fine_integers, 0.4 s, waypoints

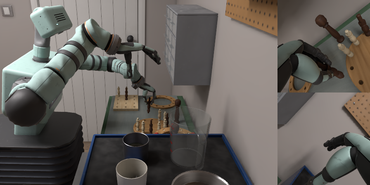R 496 -235 444, 42 8 -90, 89 17 43, 81, tips 13 -10 103, 18 89 104, 3 90 105. L 530 184 122, -1 0 -100, -96 -30 1, 9, tips 12 -30 104, 20 -51 106, 5 -51 105. Base. Camera 484 -1071 710, -1 92 -39, 100 1 0
49600,-23541,44389,17918,21713,4937,8060,1264,-1038,10329,1783,8903,10426,340,8966,10527,52997,18367,12220,25231,-18604,-115,884,1231,-2958,10393,2005,-5064,10553,502,-5140,10492,0,0,0

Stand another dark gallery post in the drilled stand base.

49608,-23617,44370,17915,21724,4957,8060,1258,-1031,10331,1785,8896,10429,337,8961,10529,54901,16435,10105,25807,-17926,-60,0,1380,-3816,10065,1903,-4599,10362,493,-4828,10301,-11,0,0
